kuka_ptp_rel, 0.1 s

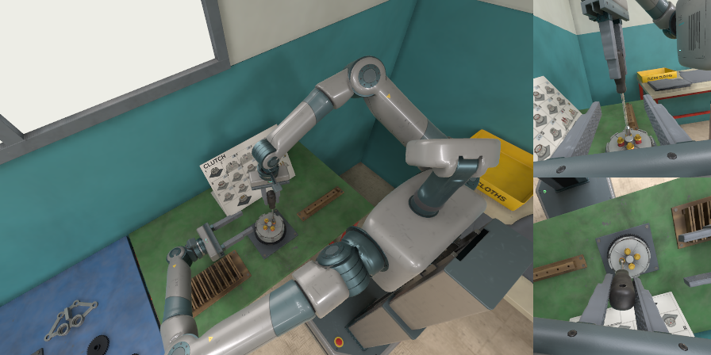R joints 132 -17 -113 90 136 -62 111, 426 223 269, 0 0 -100, 42 91 0, 32. L joints 41 84 -63 101 -6 76 -110, 430 348 231, -5 -100 -3, -100 5 0, 70. Torso joints 712. Base. Camera -1 473 1065, 53 -30 -80, -57 -82 -8

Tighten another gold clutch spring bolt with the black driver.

R: PTP_REL {A1 -0.02, A2 -0.02, A3 -0.04, A4 0.01, A5 0.02, A6 0.05, A7 10.58}
R: GRIP(0.0)
